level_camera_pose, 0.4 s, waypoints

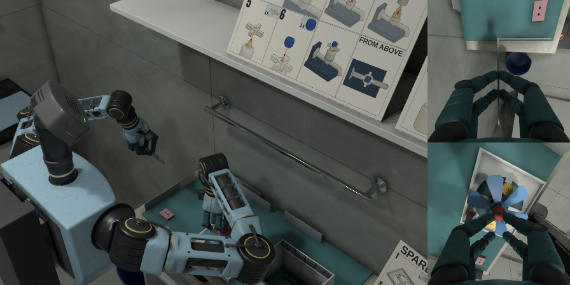R -42 1154 1131, 1 100 0, -35 0 -94, 12, tips 18 -14 131, 19 14 131, -19 14 131, -19 -14 131. L -272 1084 1420, 24 94 22, -69 33 -64, 0, tips 19 6 131, 19 -7 130, -19 -7 130, -19 6 130. Camera 1264, -3 60 80, 100 5 0
R489789533501600500465500406012t500500500i500500500m500500500r500500500 L432771605524594522431533436000t500500500i500500500m500500500r500500500

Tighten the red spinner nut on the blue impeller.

R490789528500600500564500423013i500499501 Lt500489495i500521488m500524484r500476484
